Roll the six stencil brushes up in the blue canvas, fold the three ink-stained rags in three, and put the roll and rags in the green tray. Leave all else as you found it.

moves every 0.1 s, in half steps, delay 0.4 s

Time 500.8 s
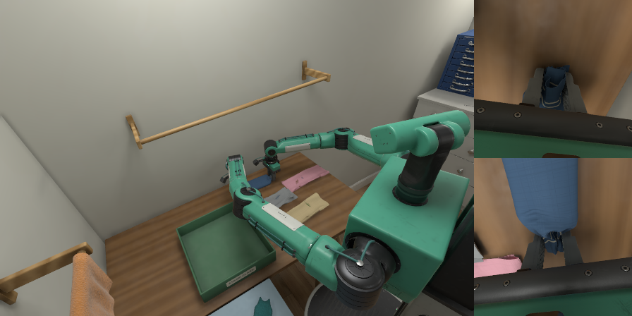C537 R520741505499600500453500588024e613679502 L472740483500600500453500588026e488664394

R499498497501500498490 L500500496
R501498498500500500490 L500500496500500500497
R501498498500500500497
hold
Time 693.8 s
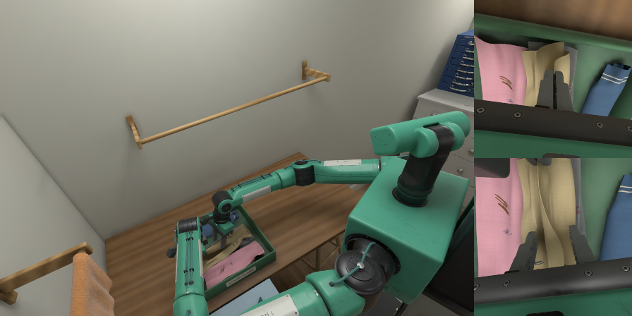C537 R450728396478595479432500574044e549678442 L432722380494599512453486587002e460658284

R501504498
hold
hold
hold
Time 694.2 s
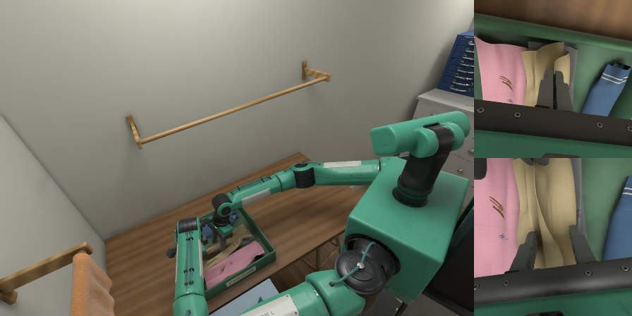C537 R449731395477595479432500574044e549679441 L432722380494599512453486587002e460658284

R505498498
R506498497
R507496495501500498500
R508496493501500498497
R509496491
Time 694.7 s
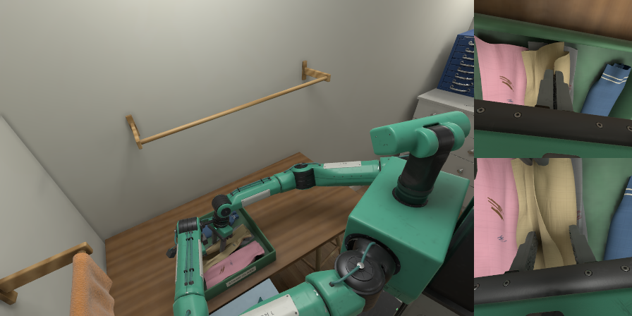C537 R449732395477595479432500574044e549679440 L432722380494599512453486587002e460658284

R511498492
R511496492501498498500
R511496492
R512494491503500499500
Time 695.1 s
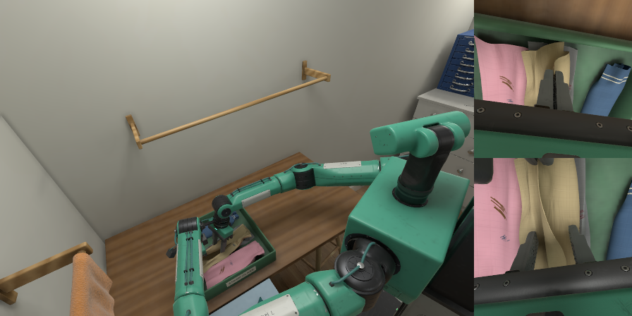C537 R450732394478595479432500574041e549679440 L432722380494599512453486587002e460658284

R511494492
R510494494501500498500e497492496
R510496494
R507496495
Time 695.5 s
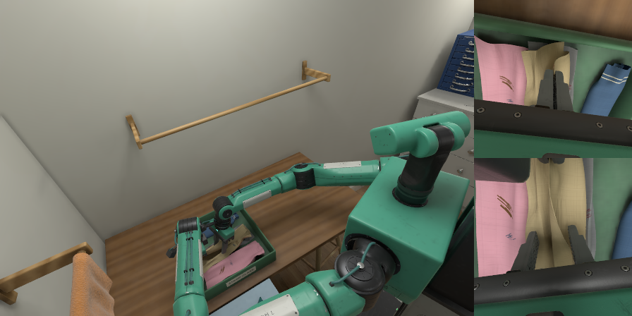C537 R452731392479596480432500573041e549679441 L432722380494599512453486587002e460659284

R506496497
hold
hold
hold
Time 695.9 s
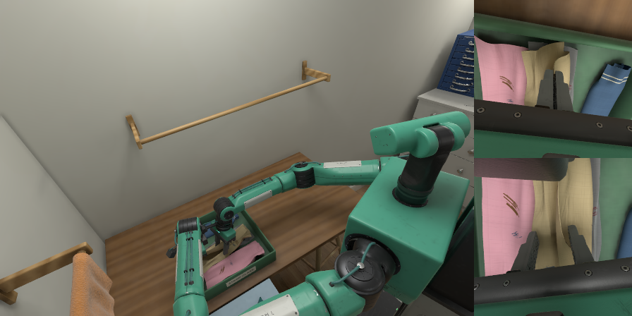C537 R453731390480596481432500573041e549678441 L432722380494599512453486587002e460659284

R505498503501500498500
R507498504
R511496504502500496500
R515498506503498495500
R517498507504498493500
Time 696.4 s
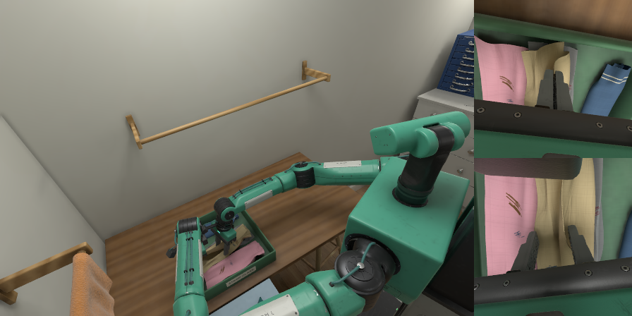C537 R454731390480596481432500573041e549678441 L432722380494599512453486587002e460659284

R517498507504498493500
R517498507504498493500
R519500508504500493500
R519500508503500490500
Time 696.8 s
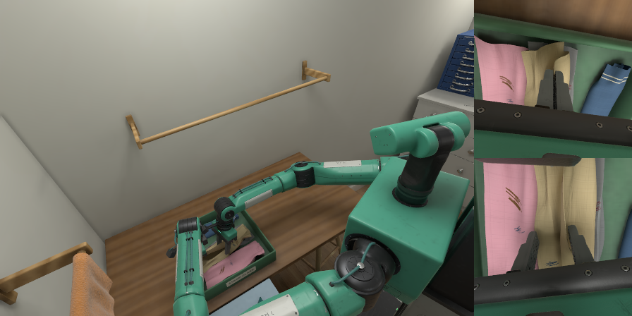C537 R456731391484597482431501573041e549678442 L432722380494599512453486587002e460659284

R519500508503498490500
R519498508503498490500
R518500510505498491500
R518500510505498491500
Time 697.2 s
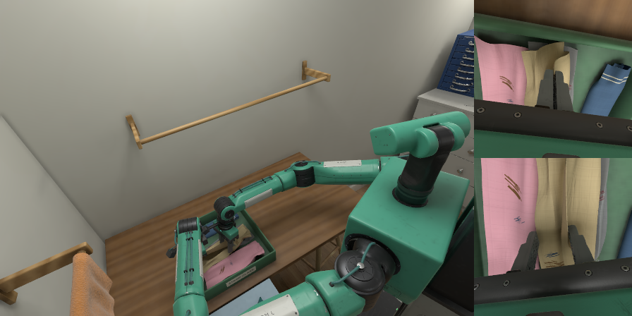C537 R459731393488598485431503572041e549677442 L432722380494599512453486587002e460659284

R519500508503498490500
R517498507502498492500
R517498507502498492500
R518500510502498492500
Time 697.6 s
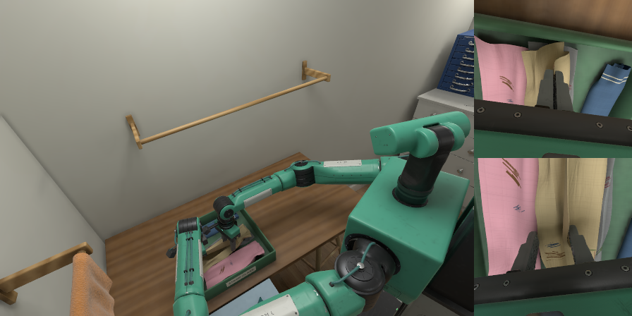C537 R462731395496599488430506571041e549677441 L432722380494599512453486587002e460659284

R518500510502498492500
R516498509501498494500
R514498508501498494500
R511498506500498496500
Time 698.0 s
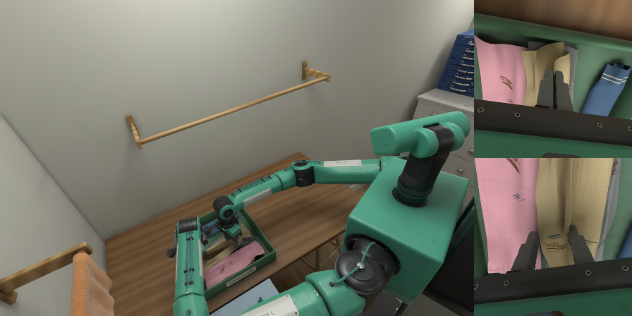C537 R465731396503599490430510570041e549676441 L432722380494599512453486587002e460659284

R509498505
hold
hold
R503498499
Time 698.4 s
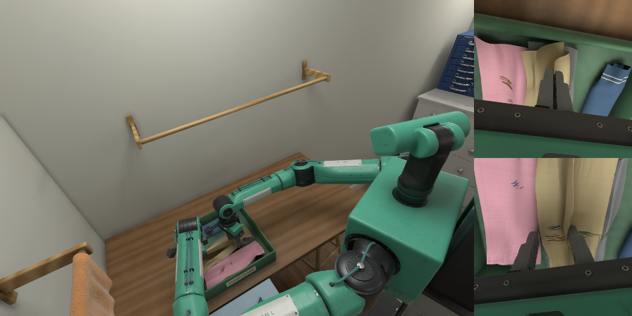C537 R468732398509599491429513569041e549676442 L432722380494599512453486587002e460659284

hold
hold
R503498499500500500496
R500498500500502500493
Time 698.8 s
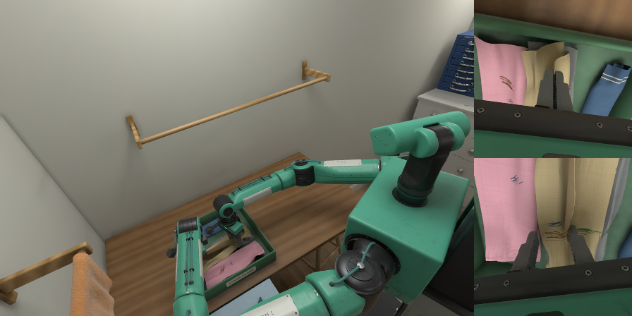C537 R469732399510599491429513569041e549676442 L432722380494599512453486587002e460659284

R499498502502504501493
R497500501504504502493
R497500501504504502500
R496498503501506503493
R496498503501506503500
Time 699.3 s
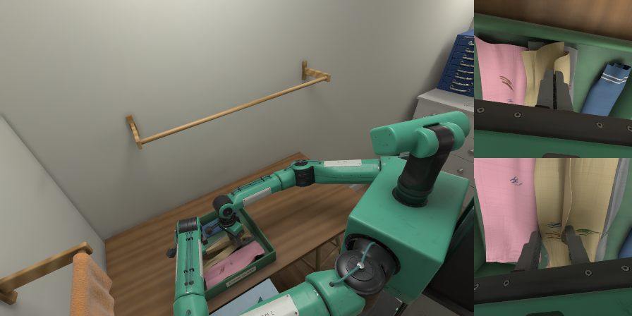C537 R468732399509599491430513570032e549676442 L432722380494599512453486587002e460659284

R496498503503504504493
R496498503503504504500
R498498504504504502496
R498498504504504502500e497488494
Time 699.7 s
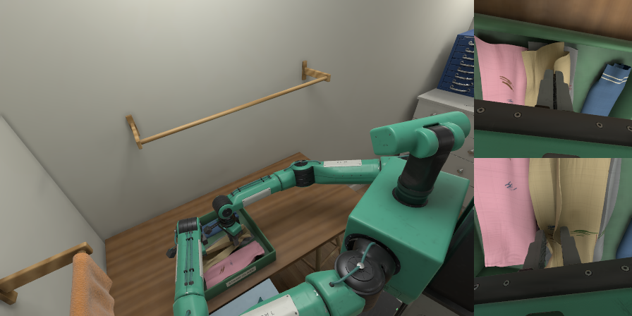C537 R467732399508599492432511573020e549676441 L432722380494599512453486587002e460659284

R498496504503502504500e496492495
R500496504501502503497e497498496
R501498503502502501500
R500498504502502501497
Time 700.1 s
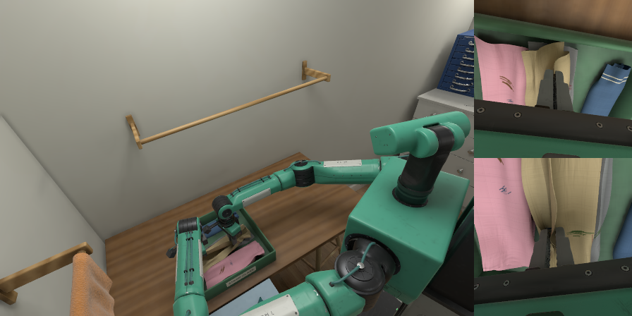C537 R466732400506600494435508575009e548675441 L432722380494599512453486587002e460659284

hold
hold
R502498501502500501504
hold
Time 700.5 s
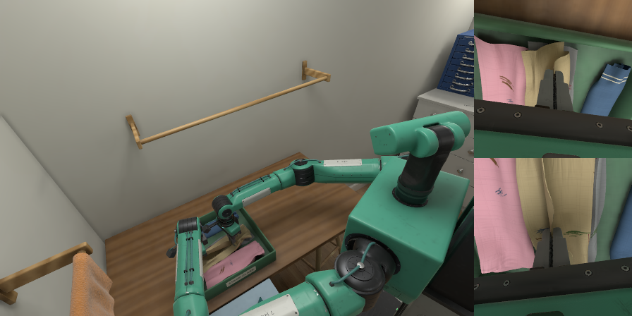C537 R465732401504600496436506576002e548674441 L432722380494599512453486587002e460658284

hold
hold
hold
hold
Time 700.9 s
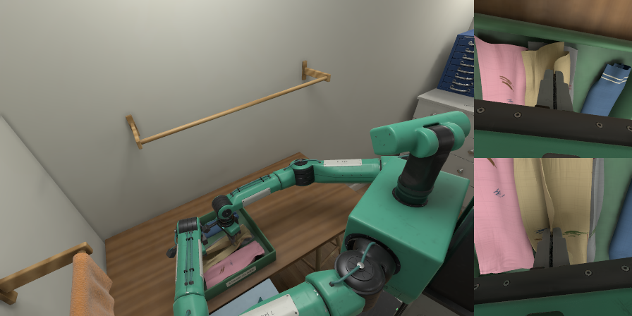C537 R465732401504600496436505576002e548674441 L432722380494599512453486587002e460658284

R504496502501500503500 L503498499502500501500
R504494502503500504500 L503498499504500502500
R504492500506500506500 L505498498505498503500
R503488499509500509500 L505500496504496505500
R502486501510502510500 L505502496506494506500
R504486502510502510500 L505502498507494504500
R504488502512500511500 L505502496507496504500
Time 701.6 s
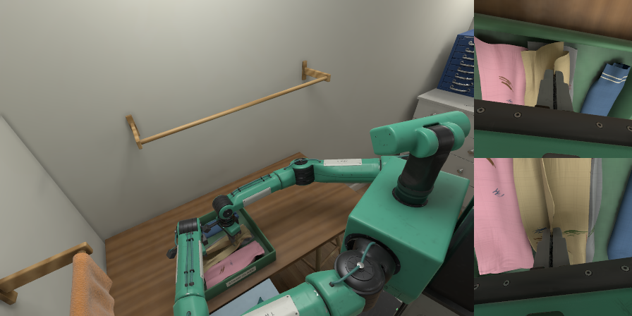C537 R465731401502600499436502577002e548674442 L432722380493599514453484587002e460659283

R504488502512500511500 L505502496507496504500
R503486499511500508500 L505500496507496504500
R503486499510500508500 L504500497507496504500
R502490501508500507500 L504500497505496503500
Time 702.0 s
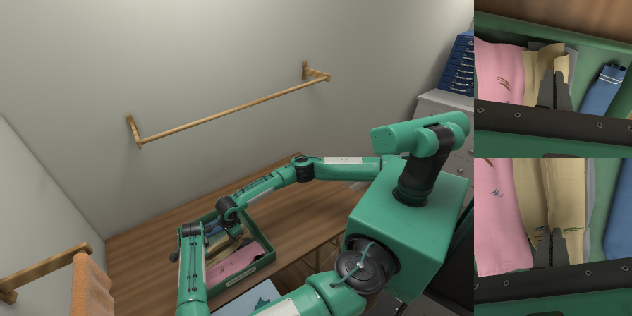C537 R465729401494600506437492577002e549672444 L433723379489598518450479584002e461659280

R504494502504500505500 L503500499504498502500
hold
hold
hold
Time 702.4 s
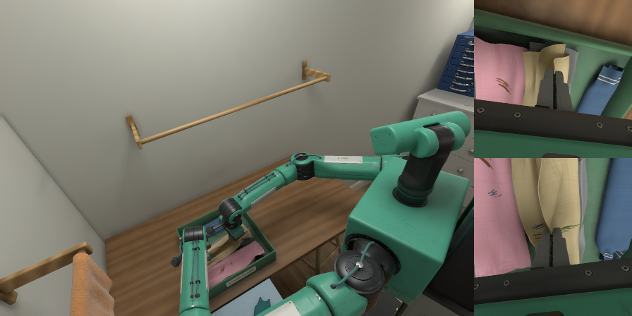C537 R465727401487598515437481575002e549669446 L433724378486596523448473581002e463660276

hold
L504496500
hold
hold
hold
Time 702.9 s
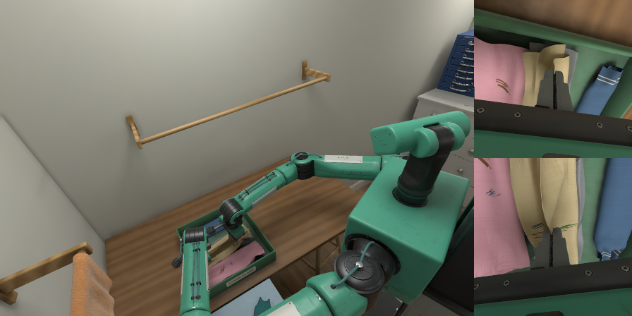C537 R465727402487598515438480575002e549669446 L433724379485596523448472581002e463660276

hold
hold
R503498499504500502500 L503500499501500503500
R504500497506500506500 L504502497503498504500
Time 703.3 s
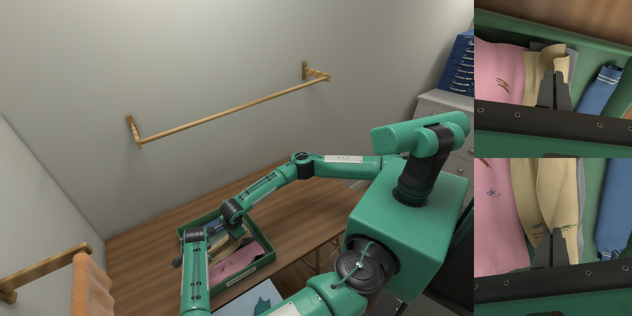C537 R465727402487598515438480575002e549669446 L433724379485596523448472581002e463660276

R505502496510500510500 L504506493507498504500
R505504496516502513500 L505508491509498505500
R506506494518502512500 L505508491510496508500
R507506495518502512500 L506508494510496508500
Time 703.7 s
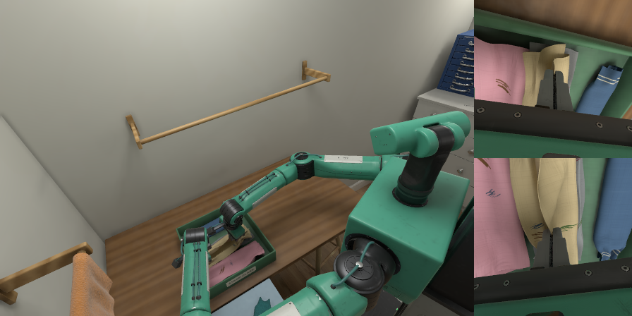C537 R465727401485597517438477575002e549669446 L433725378484596524448471580002e463660275

R506506497517502514500 L504510493510496508500
R505506496516502513500 L506510494509498505500
R505506496512502511500e493490487 L506510494507498504500
R506506494512500511500 L504510493505498503500
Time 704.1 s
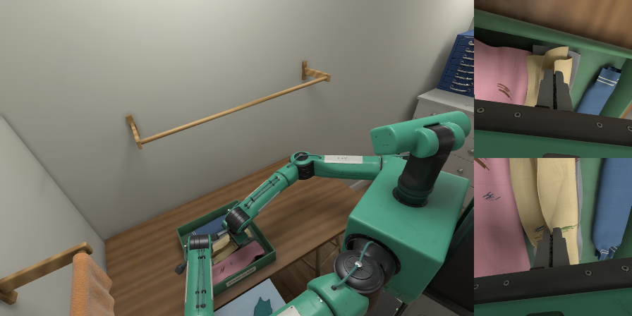C537 R465728400476592530442462572002e549668445 L434727377479593530448463577002e466661271

R506506497511500508500 L505510496504498505500
R505506498510502508500 L505508496
R504504500508502507500 L504506497504498502500
R505502498505502503500 L501502498
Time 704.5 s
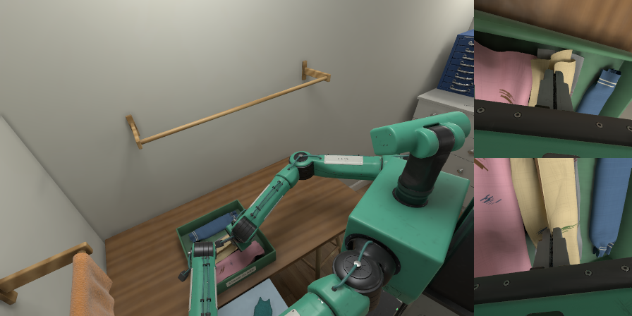C537 R466730399469587539446450568002e548667444 L434730375475591535448458574002e468661268

L501500498
hold
hold
hold
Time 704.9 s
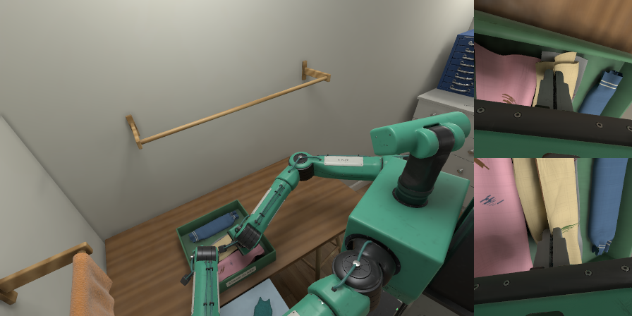C537 R467732399465582545450443565002e547667442 L435732375473589537448454572002e469662266

L503498499
R503498499498500499510
R503498499496500498506
R504496500496500498500
R504496500495498497500
R505498498493500496506
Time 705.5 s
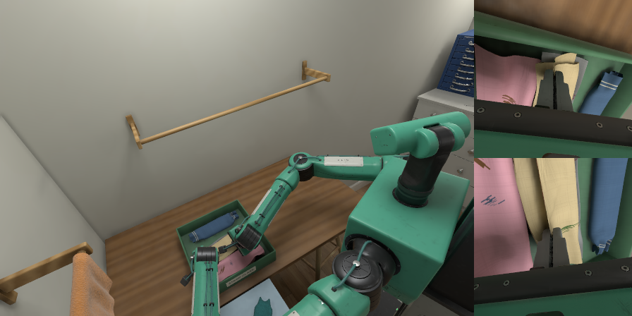C537 R467732399465582545450443565003e547667441 L435732374473589537448455572002e469662266

R506498497492502493500
R507496495489502492508
R510496494485502490500
R512496495483502489500
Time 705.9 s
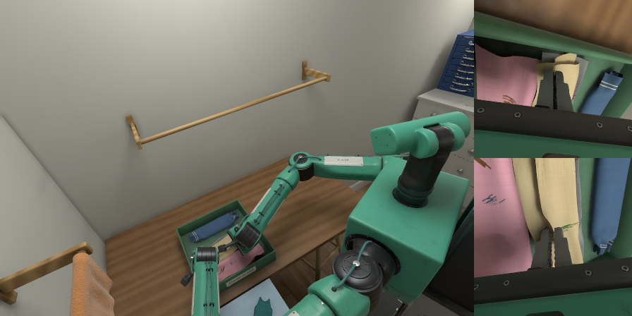C537 R467731399467584543448446566005e548667442 L435732374473589537448455572002e469662266

R511496492483504489500
R512496491483504489503
R514494492483504489500
R515492492483504489503
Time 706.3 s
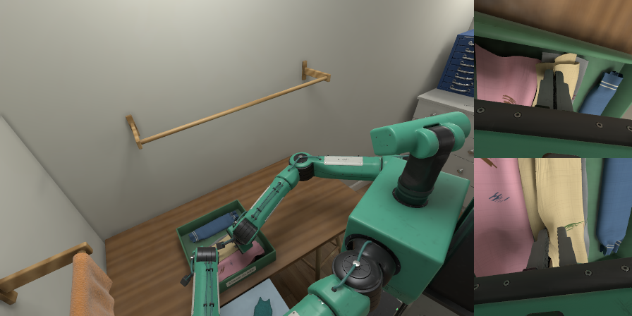C537 R468731397473589536446455571013e548669444 L435732374473589537448455572002e469662266

R517490493483504489500
R517488493483504489505
R518484496485504490500
R519482499489502492505
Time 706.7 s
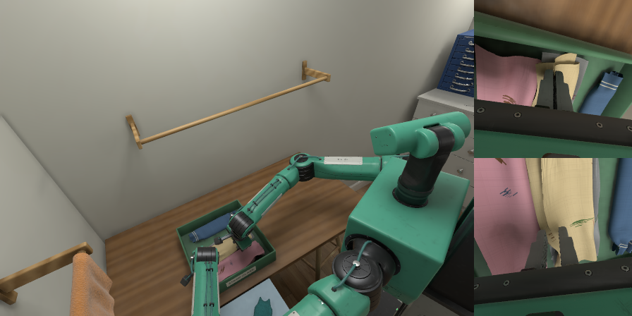C537 R470731396482595524445470578016e549671445 L435732374473589537448455572002e469662266

R517480502489502494500
R515480506491502495505
R515484515493500496500
R513488523493500496504
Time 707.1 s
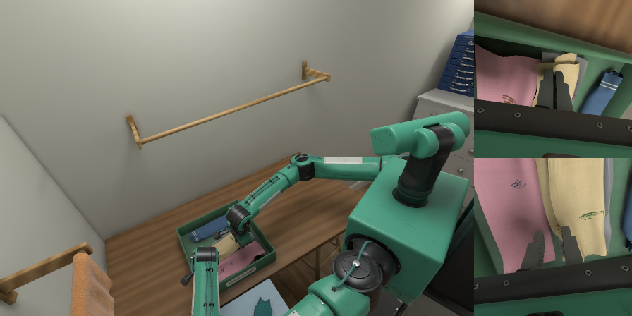C537 R473728394491599513445485582024e550673447 L435732374473589537448455572002e469662266

R510490528494500494500
R509490530496500495504
R509492530496500498500
R508492527496500498500e512494520
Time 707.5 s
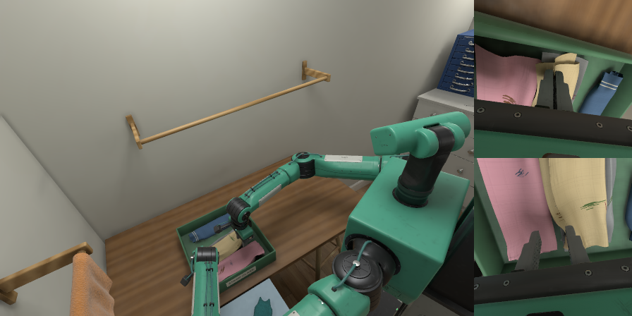C537 R476725396495600506446493584034e552673451 L435732374473589537448455572002e469662266

R507494520496500498500
R504494514
R504496505
hold
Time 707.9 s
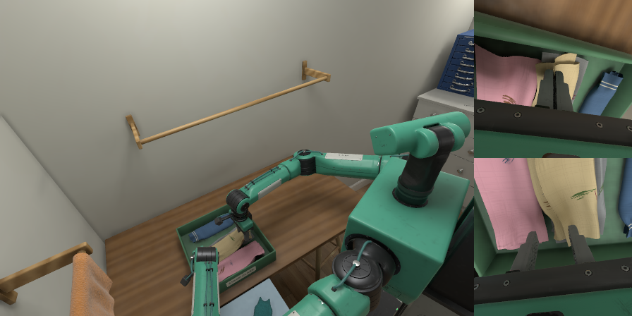C537 R478723403498600502446498584042e555673456 L435732374473589537448455572002e469662266

hold
hold
hold
R502498501 L503496499498500499510
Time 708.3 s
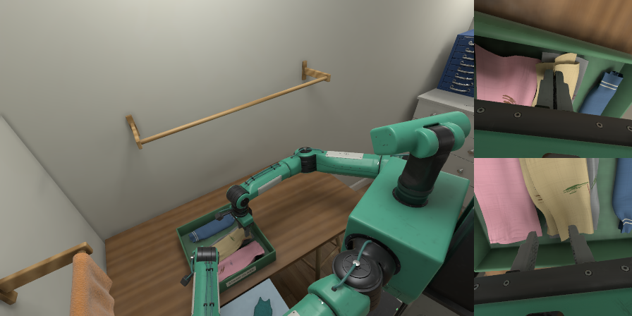C537 R479722406499600500446499584042e556672458 L435732374473589537448455572002e469662266

L504496497496500498506
L504498497496500498505
L504498497496500498500
L505496498495502497504
L506496497493502496500
L506496494491500495500
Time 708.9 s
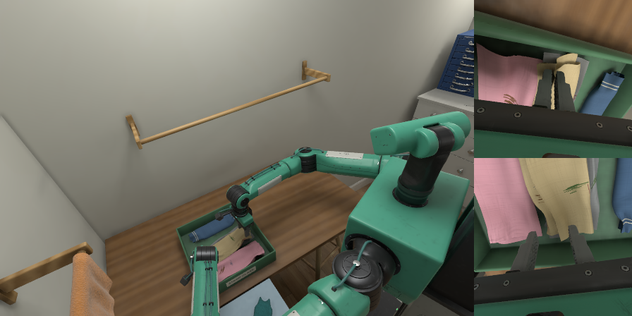C537 R479722406499600500446499584042e556672458 L435732374474590535447457573008e469662266

L507496492490502492500
L508496493489502492500
L509496491486502492500
L508494490486502492504
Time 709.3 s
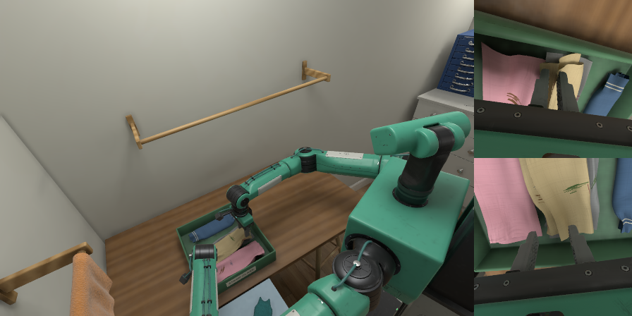C537 R479722406499600500446499584042e556672458 L436732373478593530446462575012e468662268

L508494489487502491500
L511492488487504491503e490492518
L513490489486504492500
L512488491486504492505
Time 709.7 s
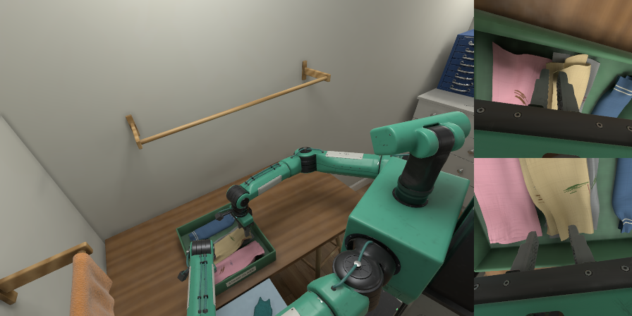C537 R479722406499600500446499584042e556672458 L437731371484596522445473579016e466662270

L509484491489504492500
L510480494490506492506
L510478499491504495500
L507476504491502495506
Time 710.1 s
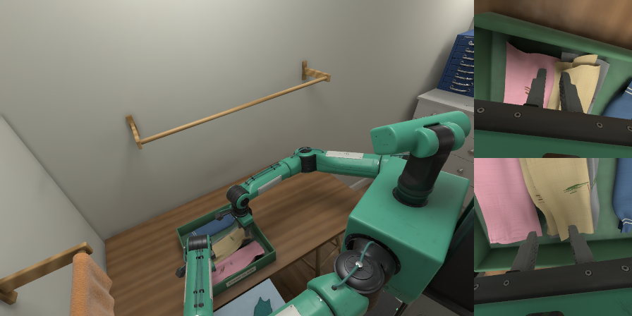C537 R479722406499600500446499584042e556672458 L439730369491599512446485583024e465660273

L504476514493502496500
L499478522495502497506
L498478529496500498500
L496478532496500498506
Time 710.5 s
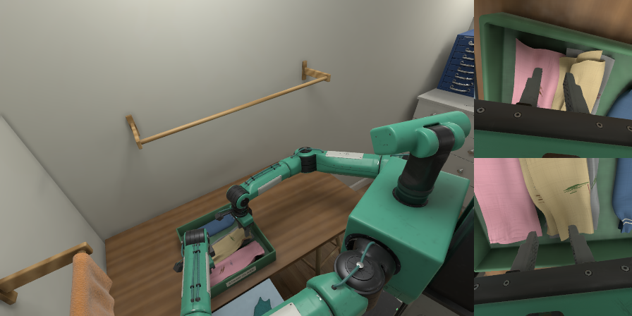C537 R479722406499600500446499584042e556672458 L440726368496600506448493585036e464659275

L497480530
L499482527496500498500
L498486520
L500490513
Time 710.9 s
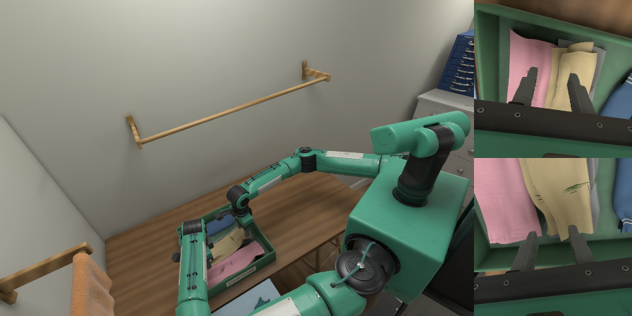C537 R479722406499600500446499584042e556672458 L440721373499600502449497586048e461658281

L502492505
hold
hold
L502498501
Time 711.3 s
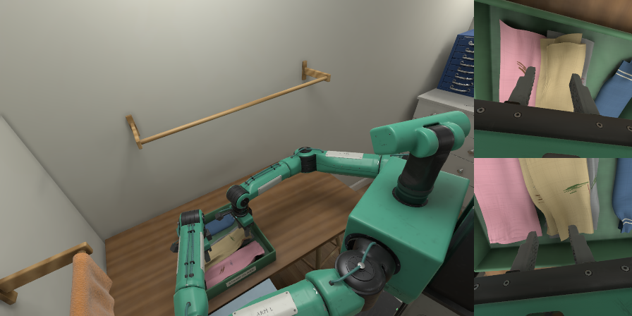C537 R479722406499600500446499584042e556672458 L438718379500600500449500586048e458657288

hold
hold
hold
L504500500
hold
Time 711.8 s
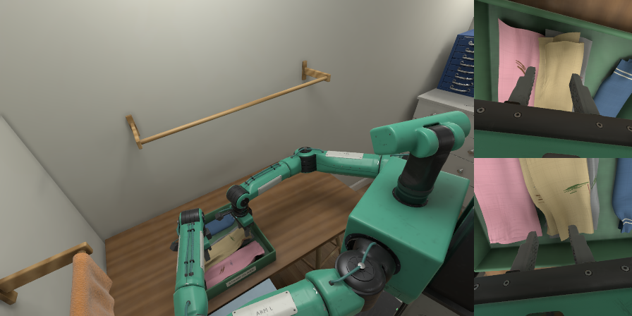C537 R479722406499600500446499584042e556672458 L438718379500600500449500586048e458657288

L502498501
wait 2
R508490502500502500505 L510490503499500502505
R516482504500504500515 L517482507499502502513
R526470510498506499500 L527470513500504500500e498486512
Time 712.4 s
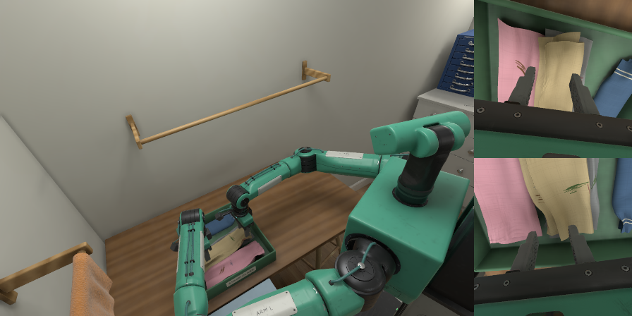C537 R479722406499600500446499584042e556672458 L438718379500600500449500586048e458657289

R534458514498506499509 L539462517500504500508
R541452518500508500500 L548460521498504499500
R549452520500508500506 L556460523498504499504
R557460524498506499500 L564466526500504500500
